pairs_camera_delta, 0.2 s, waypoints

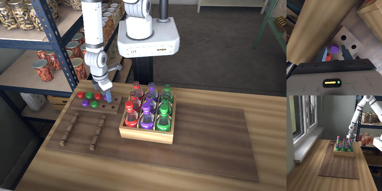R -177 4 916, 5 68 73, 57 58 -59, 48. Camera 702, -5 -68 -73

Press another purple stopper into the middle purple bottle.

position x=+0 y=-1 z=+0 rotation rx=-0.1 ry=+0.0 rz=+0.0
